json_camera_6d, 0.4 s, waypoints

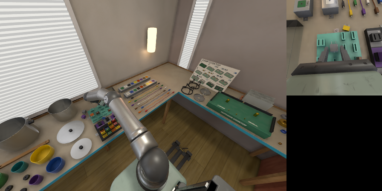R -347 75 983, 49 28 82, 64 52 -56, 39. Base. Camera 772, 0 -73 -68
{"arm": {"position": [-0.347, 0.075, 0.983], "rotation": [0.587, -0.806, -0.077, 0.643, 0.522, -0.561], "gripper": 0.039}, "base": [0.000, 0.000, 0.000]}

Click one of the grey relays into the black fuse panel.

{"arm": {"position": [-0.347, 0.087, 0.995], "rotation": [0.584, -0.808, -0.075, 0.648, 0.520, -0.557], "gripper": 0.039}, "base": [0.000, 0.000, 0.000]}
